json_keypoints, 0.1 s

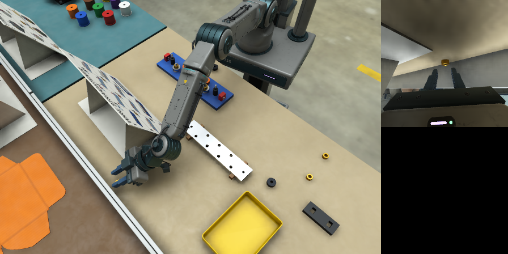R 873 -108 34, 57 -58 -58, 72 70 0, 34. Base. Camera 1035 323 883, -45 -32 -83, -53 85 -4
{"arm": {"points": [805.5, -38.1, 104.4, 854.1, -126.7, 34.4, 892.9, -89.2, 34.5]}, "base": [0.0, 0.0, 0.000]}

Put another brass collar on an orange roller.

{"arm": {"points": [805.5, -37.2, 103.3, 854.1, -125.8, 33.2, 892.8, -88.4, 33.4]}, "base": [-0.1, 0.0, 0.000]}
